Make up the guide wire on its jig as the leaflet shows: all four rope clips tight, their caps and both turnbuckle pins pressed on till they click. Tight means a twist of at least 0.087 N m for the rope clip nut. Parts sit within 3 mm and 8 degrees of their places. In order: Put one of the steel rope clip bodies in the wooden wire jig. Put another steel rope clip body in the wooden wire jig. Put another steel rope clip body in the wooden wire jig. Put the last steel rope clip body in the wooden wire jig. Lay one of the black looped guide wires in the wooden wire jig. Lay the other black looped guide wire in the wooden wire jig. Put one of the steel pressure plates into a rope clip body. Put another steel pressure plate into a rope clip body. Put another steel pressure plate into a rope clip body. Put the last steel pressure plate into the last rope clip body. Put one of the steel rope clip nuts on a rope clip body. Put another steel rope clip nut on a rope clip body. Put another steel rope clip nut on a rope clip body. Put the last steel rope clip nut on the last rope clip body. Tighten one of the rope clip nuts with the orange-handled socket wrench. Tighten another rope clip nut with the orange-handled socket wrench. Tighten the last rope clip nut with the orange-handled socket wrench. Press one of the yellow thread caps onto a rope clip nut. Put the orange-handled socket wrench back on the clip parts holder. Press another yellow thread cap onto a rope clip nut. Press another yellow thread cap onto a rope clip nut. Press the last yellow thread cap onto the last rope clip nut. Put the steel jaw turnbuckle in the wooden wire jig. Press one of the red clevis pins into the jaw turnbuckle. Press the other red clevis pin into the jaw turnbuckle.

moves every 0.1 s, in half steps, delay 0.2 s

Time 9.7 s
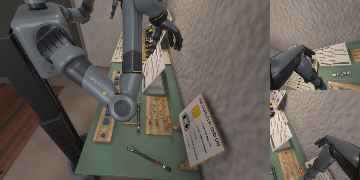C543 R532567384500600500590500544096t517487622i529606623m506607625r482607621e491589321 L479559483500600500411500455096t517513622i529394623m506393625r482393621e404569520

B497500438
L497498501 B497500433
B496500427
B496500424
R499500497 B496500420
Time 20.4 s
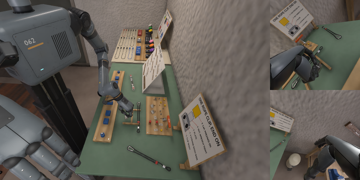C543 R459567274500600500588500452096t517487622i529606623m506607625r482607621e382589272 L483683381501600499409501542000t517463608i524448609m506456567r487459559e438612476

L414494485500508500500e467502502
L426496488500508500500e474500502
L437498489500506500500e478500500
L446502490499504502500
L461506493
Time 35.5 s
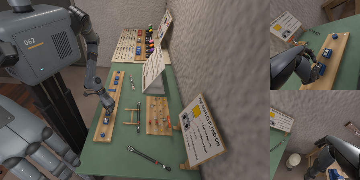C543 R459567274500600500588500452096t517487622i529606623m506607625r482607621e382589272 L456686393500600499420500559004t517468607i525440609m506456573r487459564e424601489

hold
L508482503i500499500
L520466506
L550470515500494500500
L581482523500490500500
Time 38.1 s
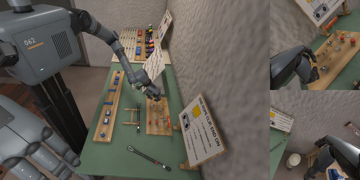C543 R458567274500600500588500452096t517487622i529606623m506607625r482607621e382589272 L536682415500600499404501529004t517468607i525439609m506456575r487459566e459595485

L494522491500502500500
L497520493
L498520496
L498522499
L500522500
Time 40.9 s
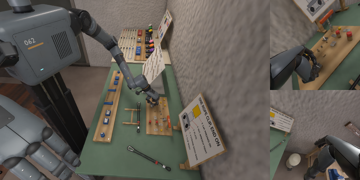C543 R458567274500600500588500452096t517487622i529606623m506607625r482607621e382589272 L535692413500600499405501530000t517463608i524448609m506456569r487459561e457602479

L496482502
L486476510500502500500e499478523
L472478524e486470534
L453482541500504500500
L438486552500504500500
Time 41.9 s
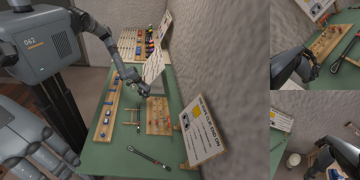C543 R459567274500600500588500452096t517487622i529606623m506607625r482607621e382589272 L515685430501600500407501536000t517463608i524448609m506456567r487458560e440587497

L421496567499508502500e423458525
L420496569500508500500e412464515
L419494570500506500500e403466507
L420494569500506500500e400470498
L417496569500508500500
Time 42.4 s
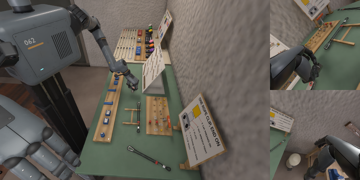C543 R459567274500600500588500452096t517487622i529606623m506607625r482607621e382589272 L496683447500600499409501541000t517463608i524448609m506456567r487458560e423578503

L432498558
L459498535500502500500
L480500518500502500500
L485500514
L487500513
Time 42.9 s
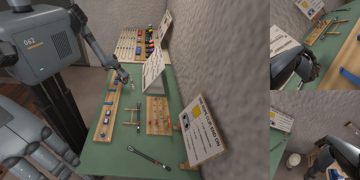C543 R458566274500600500588500452096t517487622i529606623m506607625r482607621e382589272 L477682462501600499411501546000t517463608i524448609m506456567r487458560e399572500

L484500513500502500500
L484498513
L494490508498502496500e472508484
L494492506498502496500e451526465
L472504520501502503500e428544439
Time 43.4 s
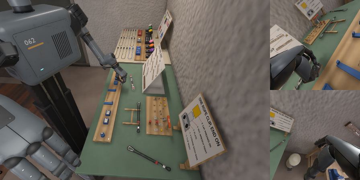C543 R458567274500600500588500452096t517487622i529606623m506607625r482607621e382589272 L474681465501600499412502547000t517463608i524448609m506456567r487458560e394572498

L453506538502502504500e412552412
L444504544502502504500e422544408
L451502537e449528429
L467506528500504500500e474520453
L480512518e489518471
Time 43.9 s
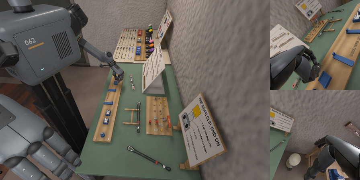C543 R459567274500600500588500452096t517487622i529606623m506607625r482607621e382589272 L466681472501600499413501549000t517463608i524448609m506456567r487458560e377581481

L492512509e497514483
L498506503e499506494
Le500502500
hold
hold
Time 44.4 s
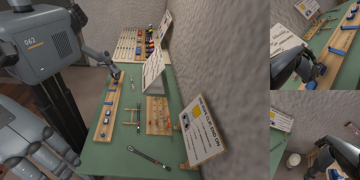C543 R459567274500600500588500452096t517487622i529606623m506607625r482607621e382589272 L461683477501600499414501550000t517463608i524448609m506456567r487458560e373585473

hold
hold
hold
hold
hold
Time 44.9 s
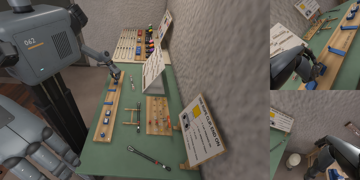C543 R459567274500600500588500452096t517487622i529606623m506607625r482607621e382589272 L461683477501600499414501550000t517463608i524448609m506456567r487458560e373585474

L503502499500504500500
L506504502500508500500
L504506501
L503508499500502500500
L500510500
L500510500
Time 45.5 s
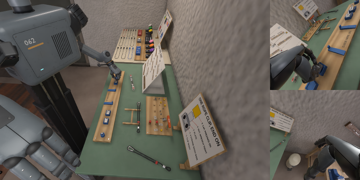C543 R459567274500600500588500452096t517487622i529606623m506607625r482607621e382589272 L462685477501600499416501554000t517463608i524448609m506456567r487458560e375586475

L500508500
L500500500t500497499i500504498
hold
hold
hold
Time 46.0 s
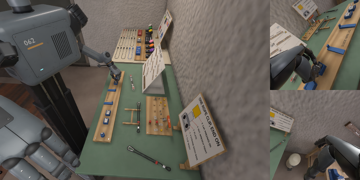C543 R458567274500600500588500452096t517487622i529606623m506607625r482607621e382589272 L462686477501600499416501554000t517463608i524448609m506456567r487458560e375587474

hold
hold
Li500503498
Lt500498499i500501499
Lt500501500i500499500
hold
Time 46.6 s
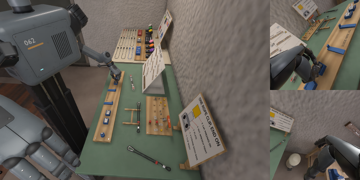C543 R458567274500600500588500452096t517487622i529606623m506607625r482607621e382589272 L462686477501600499416501554000t517463608i524448609m506456567r487458560e375587474

Lt500502500i500498500
Lt500506500i501493500m500500503r500501502
Lt500505500i501492500m500500505r500501505
Lt500502500m500500506r500501505
Lm500500505r500500504
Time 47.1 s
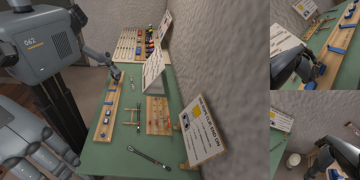C543 R459567274500600500588500452096t517487622i529606623m506607625r482607621e382589272 L462686477501600499416501554001t517467608i525443609m506456568r487459561e375587474

Lr500500503
hold
Lm500500501
hold
Lt500501500
L503488495
L510472490
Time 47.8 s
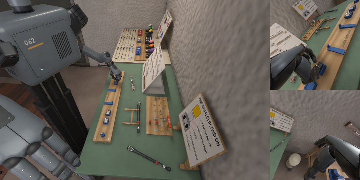C543 R459567274500600500588500452096t517487622i529606623m506607625r482607621e382589272 L462686477501600499416501554004t517468608i525439609m506456575r487459567e375587474

L527468475499500502500
L552478451498500503500
L572490433496498502500
L579496426496498502500e558522539
L582498422496498502500e567530533
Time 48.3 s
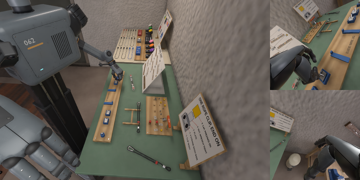C543 R458567274500600500588500452096t517487622i529606623m506607625r482607621e382589272 L470680468500600498416500553005t517469608i525439609m506456575r487459567e381585482

L580500421495498504500e572538525
L579500423497498505500e574546512
L579498423497496505500e573552499
L582498422496496502500
L582500422496498502500
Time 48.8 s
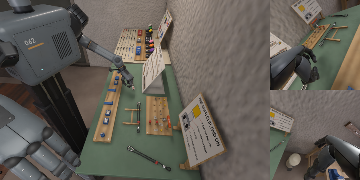C543 R458566274500600500588500452096t517487622i529606623m506607625r482607621e382589272 L491680447496600495415499552005t517469608i525439609m506456575r487459567e400596487

L580498421495498504500
L580498421495498504500
L580498424496498502500e574554448
L580498424498498503500e573552436
L580498421498498503500
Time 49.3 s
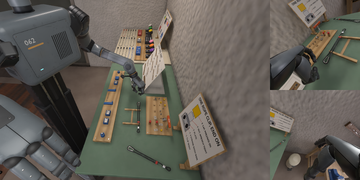C543 R459567274500600500588500452096t517487622i529606623m506607625r482607621e382589272 L512680426493599491413498550005t517469608i525439609m506456575r487459567e420612477

L581500420496498502500
L581500420496496502500
L579498423496496502500
L578498425496498502500
L575500428496498502500
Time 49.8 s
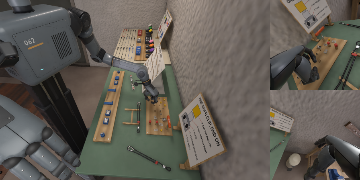C543 R459567274500600500588500452096t517487622i529606623m506607625r482607621e382589272 L532680407490599488412497548005t517469608i525439609m506456575r487459567e438619463

L567500437
L556502446497498501500
L540506459
L528510473
L515508486
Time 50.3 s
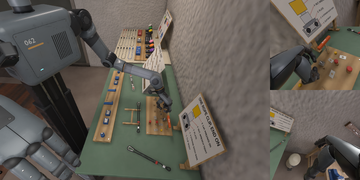C543 R459567273500600500588500452096t517487622i529606623m506607625r482607621e382589272 L551680388487598485412496547005t517469608i525439609m506456575r487459567e459618447

L506502494
hold
hold
hold
L499510497
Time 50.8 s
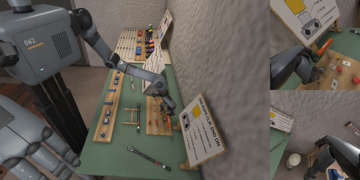C543 R459567274500600500588500452096t517487622i529606623m506607625r482607621e382589272 L555682384488598485412496546005t517469608i525439609m506456575r487459567e463617443

L499518494500502500500
L498520492
L498520492
L499526494
L501528498
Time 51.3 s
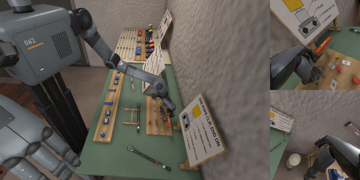C543 R459567274500600500588500452096t517487622i529606623m506607625r482607621e382589272 L555685383487598485412496547005t517469608i525439609m506456575r487459567e464617442

L500524500
L499518502
L500510500
hold
hold
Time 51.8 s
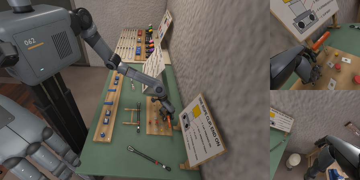C543 R459567274500600500588500452096t517487622i529606623m506607625r482607621e382589272 L555692383488598485412496547005t517469608i525439609m506456575r487459567e465616439

hold
Lt500495500i499505500
hold
Li499505500
Lt500497500i499506500
Lt500497500i499506500
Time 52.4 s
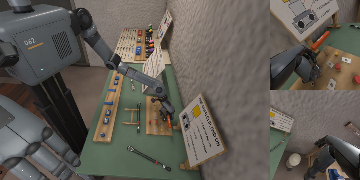C543 R459567274500600500588500452096t517487622i529606623m506607625r482607621e382589272 L555691382488598485412496547000t517464608i525444609m506456575r487459567e465616439

Lt500497500
Lt500501500i500501499
Lt501498498i500503497m500500499r500500499
Lm500500497r500500497
Lt501496498i500504498
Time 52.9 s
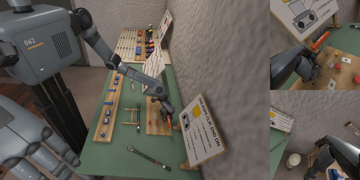C543 R459567274500600500588500452096t517487622i529606623m506607625r482607621e382589272 L555691382488598485412496547000t517464608i524448609m506456575r487459567e465616439

Lm500500497r500500497
L499492502498502499500m500500497r500500497
L499480502500504500500m500500497r500500497
L489470512500508500500
L475466529500512500500i500503498m500500497r500499498
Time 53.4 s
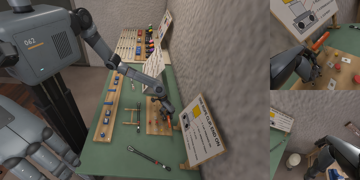C543 R459567274500600500588500452096t517487622i529606623m506607625r482607621e382589272 L555690383488598485412497548000t517464608i524448609m506456570r487459562e465616439

L459472550500520500500
L445480564500530500500
L436490573499536502500
L434496576499538502500
L436498577499540502500
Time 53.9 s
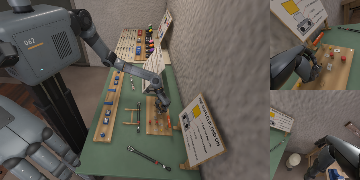C543 R458567274500600500588500452096t517487622i529606623m506607625r482607621e382589272 L543683396485598488425497566000t517464608i524448609m506456567r487458560e455618453

L435498579499540502500
L433498578500540500500
L433500578502540501500
L435498579501538503500
L433498581499538502500e469484539
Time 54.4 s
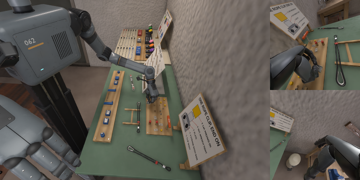C543 R459567274500600500588500452096t517487622i529606623m506607625r482607621e382589272 L525683417482598495454496589000t517464608i524448609m506456567r487458560e445615468

L433500578499540502500e468484536
L433500578501540503500
L432498579502540501500
L433498578500538500500
L433500578499538502500
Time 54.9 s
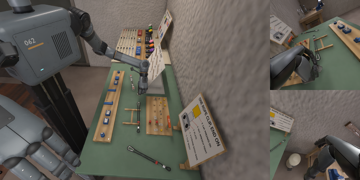C543 R459567274500600500588500452096t517487622i529606623m506607625r482607621e382589272 L507682438481598502489496599000t517464608i524448609m506456567r487458560e437609479

L435498579501540503500
L433498578502538501500e473472530
L433498578502538501500
L433498578500538500500
L432498575500538500500
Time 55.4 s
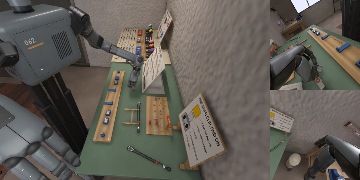C543 R459567274500600500588500452096t517487622i529606623m506607625r482607621e382589272 L489682460483598508524496597000t517464608i524448609m506456567r487458560e429601489

L432500575502538501500
L435498574501538503500e476466525
L437498571501536503500e477468520
L444500566502532501500
L453502555502526501500
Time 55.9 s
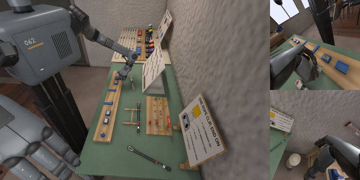C543 R459567274500600500588500452096t517487622i529606623m506607625r482607621e382589272 L471681480487598513557496582000t517464608i524448609m506456567r487458560e421592496

L460504545500520500500
L469506535500516500500
L480512523502510501500
L489512512502506501500
hold
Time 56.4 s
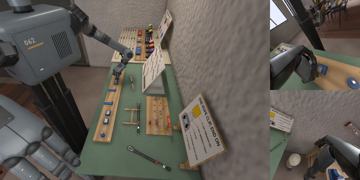C543 R458567274500600500588500452096t517487622i529606623m506607625r482607621e382589272 L462683491490598516570496571000t517464608i524448609m506456567r487458560e418586499

hold
hold
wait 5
L498502499500496500500
L498504499500494500500
L500506500
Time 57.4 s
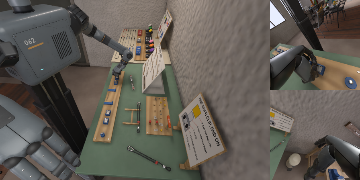C543 R459567274500600500588500452096t517487622i529606623m506607625r482607621e382589272 L461684492489598516571496570000t517464608i524448609m506456567r487458560e418586499

L501508498
L500510500
L500508500
hold
hold
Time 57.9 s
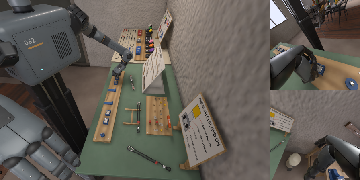C543 R459567274500600500588500452096t517487622i529606623m506607625r482607621e382589272 L461686492489598516569496572000t517464608i524448609m506456567r487458560e419588498

L500500500
hold
hold
hold
hold
hold
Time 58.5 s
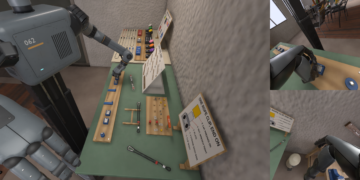C543 R459567274500600500588500452096t517487622i529606623m506607625r482607621e382589272 L461686492489598516569496572000t517464608i524448609m506456567r487458560e419588498

Lt501498499i500502500
Lt500499500i500501500
Lt500501500i500499500
Lt500502500i500498500
Lt500503500i500497500
Lt500506500i501492500m500500503r500501502
Lt500504500m500500505r500501504
Lt500501500m500500506r500501505
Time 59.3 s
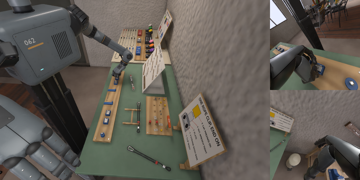C543 R459567274500600500588500452096t517487622i529606623m506607625r482607621e382589272 L461686492489598516569496572000t517466608i525446609m506456567r487458560e419588498

Lm500500505r500500504
Lr500500503
hold
hold
L502482494t500502500i500498500
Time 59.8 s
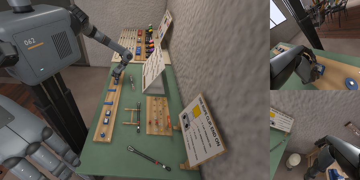C543 R459567274500600500588500452096t517487622i529606623m506607625r482607621e382589272 L461686492489598516569496572003t517468608i525439609m506457574r487460566e419588498

L507468483498504499500t500504500i500496500
L520472456498508499500
L535486427496512499500
L542496410496514499500
L545502405496516499500
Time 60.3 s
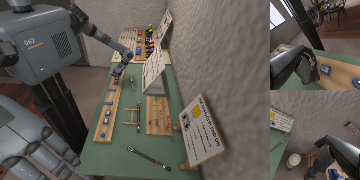C543 R458566274500600500588500452096t517487622i529606623m506607625r482607621e382589272 L465681483491598515573496568009t517471608i526436609m506456574r487460566e420587499

L547504402494518498500e547540476
L546504400494518498500e549544470
L543504401494518498500e551542467
L545502402494518498500
L545504402494518498500
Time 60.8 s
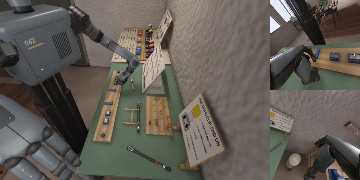C543 R459567274500600500588500452096t517487622i529606623m506607625r482607621e382589272 L477682456494599512583498555009t517472608i526436609m506456574r487460566e433597492

L545504402494518498500
L546504403494518498500
L545504402494518498500
L545504402494518498500e558532433
L545504402494518498500e557528427
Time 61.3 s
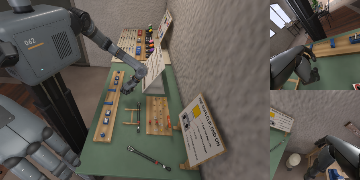C543 R459567274500600500588500452096t517487622i529606623m506607625r482607621e382589272 L488683432497600508591499542009t517472608i526436609m506456574r487460566e447605482

L545504402494518498500e559520424
L546504403494518498500e558514421
L544504407495516497500
L539504413495516497500
L533506426495514497500
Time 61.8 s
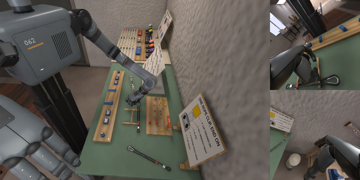C543 R459567274500600500588500452096t517487622i529606623m506607625r482607621e382589272 L501684406499600503597500526009t517472608i526436609m506456574r487460566e463611462

L528508441497510498500
L518508459497506498500
L512510472497504498500
L506508487498502499500
hold
